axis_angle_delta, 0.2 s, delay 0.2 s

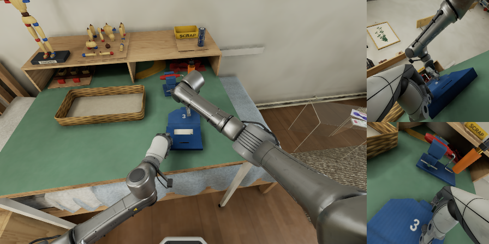R 746 -23 14, -28 0 -96, 96 1 -28, 24, tips 15 23 122, 17 79 123, 7 47 80, -11 43 71. L 536 57 41, 64 -20 -74, -71 21 -67, 0, tips 22 -48 87, 20 -45 132, 6 -47 80, -11 -43 72. Base. Head 0 49. Camera 132 0 642, 66 0 -75, 0 -100 0

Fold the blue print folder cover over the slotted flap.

right position: -0.1 1.4 -0.3; rotation: -0.02 -1.00 0.00 9.0; gripper: 2.5; thumb: 0.0 -0.1 -0.1; index: 0.0 0.0 0.0; middle: 0.0 0.0 -0.1; ring: 0.0 0.0 -0.1
left position: 0.0 0.0 -0.6; rotation: 0.70 0.68 0.23 0.4; thumb: 0.0 -0.1 0.0; index: 0.2 0.7 -0.3; middle: 0.0 0.0 0.0; ring: 0.0 0.0 0.0
base: 0.0 0.0 0.0
